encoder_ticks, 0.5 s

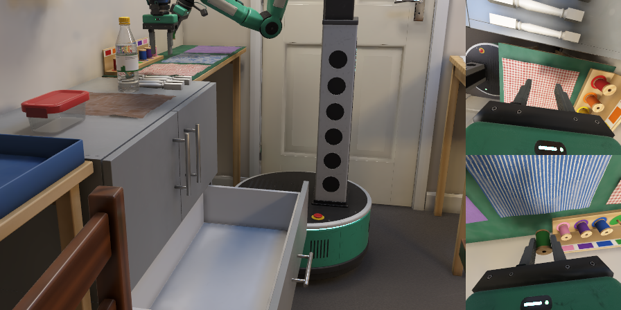R joints 15 8 -28 110 2 -94 26, 572 -114 903, 46 2 -89, -5 100 0, 30. L joints 53 58 -79 114 64 -79 -33, 471 290 885, 0 1 -100, 100 1 0, 49. Torso joints 748. Base. Camera -172 2040 1127, 21 -92 -32, -98 -22 0
2216,2140,1735,3297,2072,980,2345,30,2654,2711,1144,3346,2773,1147,1677,49,748,0,0,2048

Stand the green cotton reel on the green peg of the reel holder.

2262,2032,1651,3202,1995,987,2389,25,2654,2711,1144,3347,2772,1147,1678,49,748,0,0,2048
